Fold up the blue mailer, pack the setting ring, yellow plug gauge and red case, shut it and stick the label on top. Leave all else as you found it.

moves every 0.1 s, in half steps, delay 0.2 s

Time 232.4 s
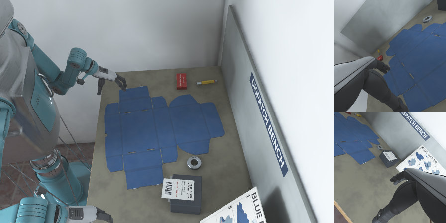C549 R433728329500600500598500522096t515488623i521606624m504606625e350717328 L430731480500600500402500478096t515512623i521394624m504394625e365736499

hold
R500494500 L500494500e502492509
R500480500e495476495 L500480500e503478513
R500462500e494458490 L500462500e502462511
R498452500e494448488 L498450500e502452502
R498448500e496448489 L498446500e502450498
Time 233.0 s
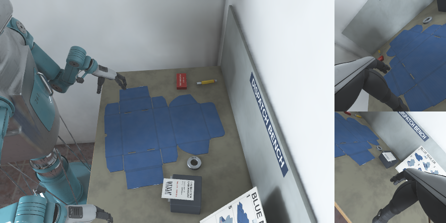C549 R433725329500600500598500522096t515488623i521606624m504606625e350715328 L430728480500600500402500478096t515512623i521394624m504394625e365734501

R500450500e498450491 L500452500e500452498
R502460500e497454495 L502462500e494456501
R502478500e492462500 L502478500e485464503
hold
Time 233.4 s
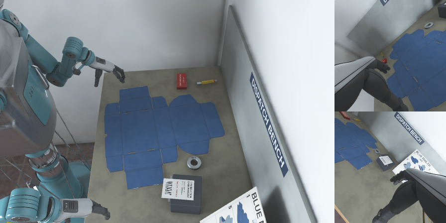C549 R433714329500600500598500522096t515488623i521606624m504606625e349704326 L430717480500600500402500478096t515512623i521394624m504394625e366724501

hold
hold
hold
hold
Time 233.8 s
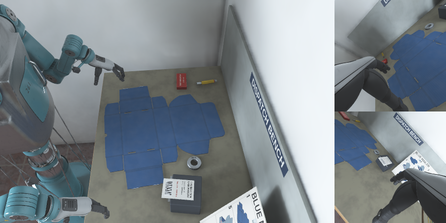C549 R433713329500600500598500522096t515488623i521606624m504606625e348699326 L430716480500600500402500478096t515512623i521394624m504394625e364719501

B501497498
B505486490
B510474482
B512469478
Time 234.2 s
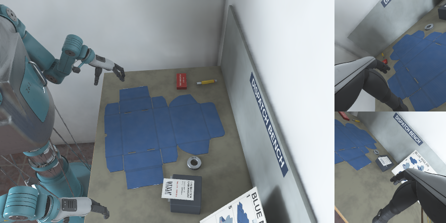C549 R433712328500600500598500521096t515488623i521606624m504606625e348699325 L431715479500600500402500479096t515512623i521394624m504394625e364719501

B510474482
B505487491
hold
hold
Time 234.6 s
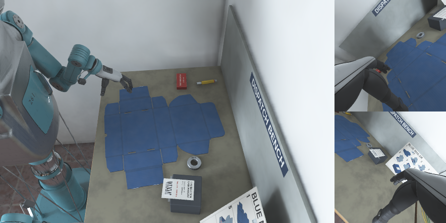C549 R434713311500600501599500516096t515488623i521606624m504606625e349699314 L441715461500600500401500484096t515512623i521394624m504394625e375719489

hold
hold
hold
hold
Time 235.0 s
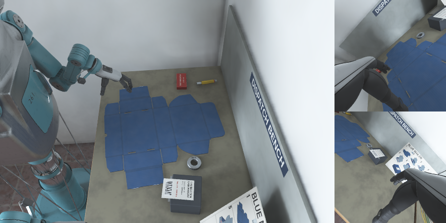C549 R434713312500600500599500516096t515488623i521606624m504606625e349699314 L440715463500600500401500484096t515512623i521394624m504394625e375719488

hold
Ri499500500m500493500
Ri497500500m500467494
Ri495500500m501445473
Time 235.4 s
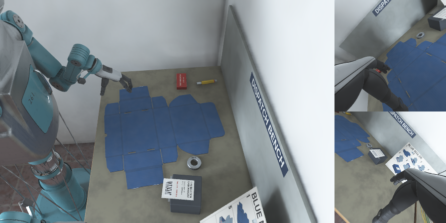C549 R434713312500600500599500516096t515488623i521606624m504606625e349699314 L440715463500600500401500484096t515512623i521394624m504394625e375719488

Ri495500500m502449457
Rm502472461
Rm501492478
Rm500497491
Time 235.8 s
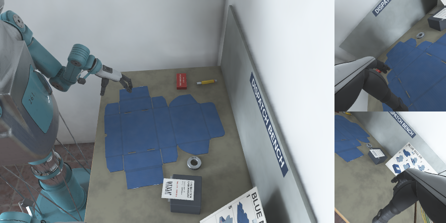C549 R434713312500600500599500516073t515488623i516605624m505547591e349699314 L440715462500600500401500484096t515512623i521394624m504394625e375719488

Rm500500494
hold
hold
R520512529500490498500t500501500i500496501 L511508498500516500500t500499500i500501500m500501500e502498519
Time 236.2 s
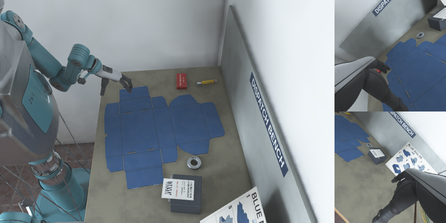C549 R434713312500600500599500516072t515488623i515605624m506543575e349699314 L440715462500600500401500484096t515512623i521394624m504394625e375719488

R540522560502480498500t500506502i500488502 L522518495500532500500t500494501i500506501m500507500e508494547
R549526573502478498500t500512501i500483498 L528522496500538500500t500488501i500511501m500512500e513488569
R547526572503478497500t500514501i500486495 L526522496500538500500t500485501i500514501m500512500e518482576
R545526572503476497500t500511498i500489488 L524522493498538500500t500487500i500512500m500512500e516480567
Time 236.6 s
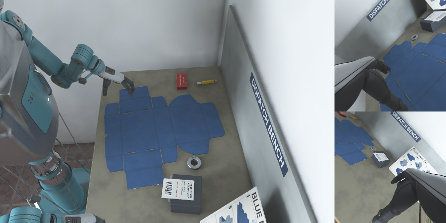C549 R439716320501600501597499525064t515491624i515597625m506544574e351700313 L443718462500600500400500499094t515508624i521399625m504398625e376719493

R545526572503476497500t500509493i501489485 L524522493498538500500t500495500i500502500m500502500e510484545
R548526570503476497500t500511486i501491489 L526522494498538500500t500483500i500511500m500507500
R548526570503476495500t500510484i500497494 L526520494498538500500t500498500i500502500m500504500
R547526572503478495500t500509490i499502500 L526520494500538500500t500489500i500506500
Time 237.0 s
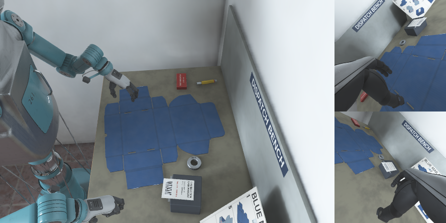C549 R449721335502600503591497541039t516507621i516578611m506544574e360700313 L448722460500600500404500527069t515494624i521410626m504409625e379715506

R547526572503478497500t500505498i501495498m500500499 L526522496500538500500t500506500i500497500
R547526572503476497500t500500498i500498499m500499500 L526522496500538500500
R548526570503476497500t500502498e558518532 L526522494498538500500
R548526570505478497500t501508496i501495498m500500498 L524522493498538500500
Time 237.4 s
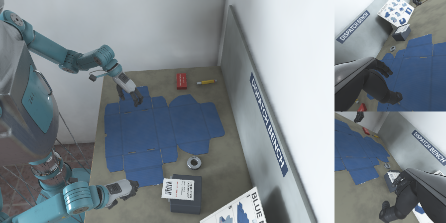C549 R460727351504600505583494556027t516518609i516574607m506544574e372701314 L453727459500600500415500553059t515488625i521415626m504414625e382712509

R547526572505478497500t500501499i500501500m500501500 L524520495500536500500
R547526572503476497500m500500501 L526520496500536500500
R547526572503476497500 L526522494500538500500
R547526572503478497500 L526524494500538500500
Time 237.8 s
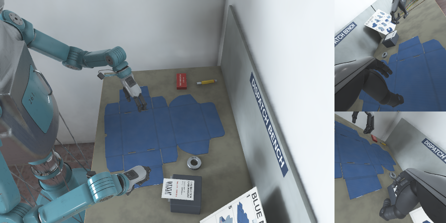C549 R470733366505600508572491569022t516521606i517573606m506544573e385705322 L459731458500600500432500574064t515493625i521414626m504414625e386709511

R547526572503478495500 L526526494498538500500
R548524570503476495500 L524528493498538500500
R546524570503476497500 L524536493500536498500
R545526572503478497500 L522556495500530498500
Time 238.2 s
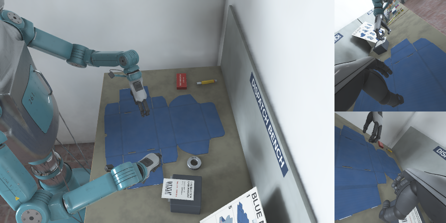C549 R480739381506599511559488580026t516518606i516575607m506543574e398706332 L464737456499600500456500590064t515493625i521413626m504414625e393704509

R547528572503478497500 L515574497500524500500
R546532570501478496500 L508576500
R541538563501480496500 L502570498500504498500
R529558545500486498500 L498556500
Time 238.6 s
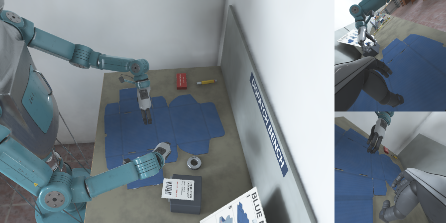C549 R491744396506599513544485589026t516518606i516575607m506543574e411704346 L468749455499600500475500597064t515493625i521413626m504414625e399700504

R517568526502492498500 L498538500
R506550512 L500520500
Lm500499500
hold
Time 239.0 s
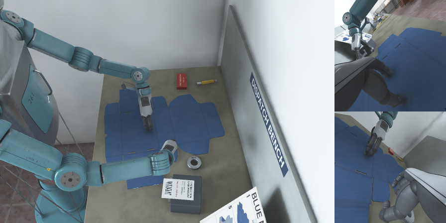C549 R496756405505599515535484592026t516518606i516575607m506543574e420699360 L469758455501600499475501597065t516494625i521414626m504414625e399701500

hold
R502502498 Lt499498499i500499499
hold
R504508499 Lt498497500
R505522497498500502500 Lm500498501
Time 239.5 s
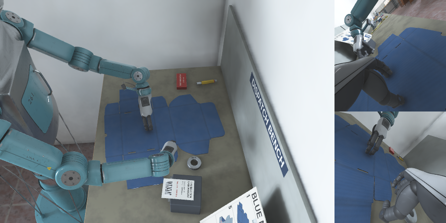C549 R496757405506599515535484592026t516518606i516575607m506543574e420699361 L469758455501600500475501597066t516495624i521414625m504414625e399701500

R505528497
R504526499 Lt498496500m499498501
R503518505
R500510510 Lt498495501i500500501
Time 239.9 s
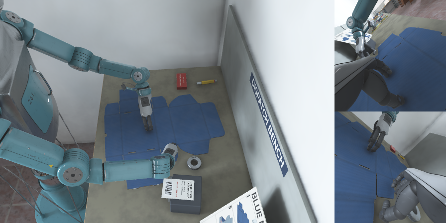C549 R496761405505599514535485592026t516518606i516575607m506543574e422698363 L469758455501600500475500597066t516495624i521413625m504414625e399701500

R499504514
R498502516 Lm500498502
R499500514t501500500 L499516504t498495500
R501494506 Lt498498500m500499501
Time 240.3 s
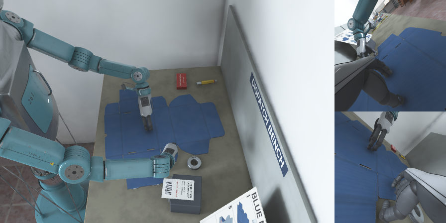C549 R496763407505599514535485592026t516518606i516575607m506543574e422697365 L469758455501600500475500597065t516494625i521413626m504414625e399701500

R501486504 Lt499495500i500503500m500502500
R501478506 Lt500490500i500506500m500503500
R502470511t501501500 Lt500488500i500507500m500504500
R500464516
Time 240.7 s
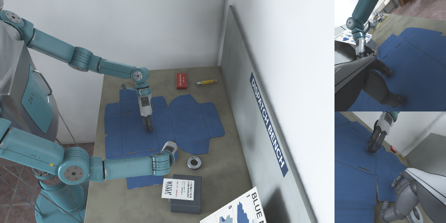C549 R496760408505599514535485593027t515518607i516575607m506543574e421698365 L469758455501600500475501597065t516494625i521414626m504414625e399701500

R497462524t502502500 Lt499491500i500504500m500502500
R495460532t502502499 Lt499493500i500502500m499500500
R495462542 Lt499495500i500501500m500499500
R493468550 Lt499497500
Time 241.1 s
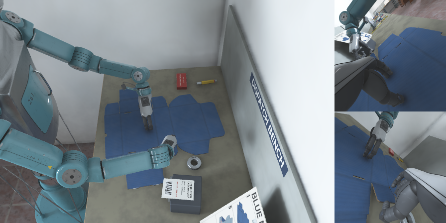C549 R496753411506599514535485593027t515517607i516575607m506543574e420699362 L469758455501600500475500597061t516492625i521416626m504416625e399701500

R492480556 Li500499500m500498500
R490492561502500498500 Lt499498500
R490506561504500499500t501501500 Lt499499500
R491518559506500499500
